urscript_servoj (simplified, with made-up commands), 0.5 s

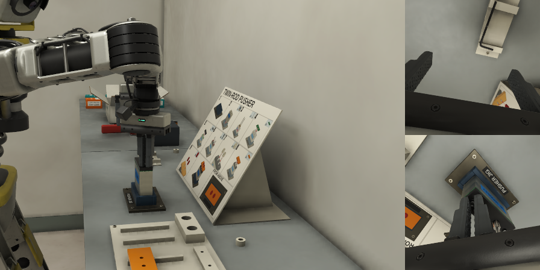R joints 106 36 -110 121 -84 75 22, 355 -110 116, 0 0 -100, -86 51 0, 7. L joints 105 63 -105 118 -85 85 -36, 383 256 142, 0 0 -100, 100 0 0, 110. Torso joints 433. Base. Camera 193 -1206 436, 26 94 -22, 97 -26 3
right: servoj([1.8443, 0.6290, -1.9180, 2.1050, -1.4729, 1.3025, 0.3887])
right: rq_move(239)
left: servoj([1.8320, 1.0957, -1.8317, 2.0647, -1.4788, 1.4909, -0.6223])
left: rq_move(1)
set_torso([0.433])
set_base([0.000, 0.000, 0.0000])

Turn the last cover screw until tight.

right: servoj([1.8286, 0.6344, -1.8999, 2.1051, -1.4794, 1.3155, -0.1319])
right: rq_move(204)
set_base([0.000, 0.000, 0.0002])
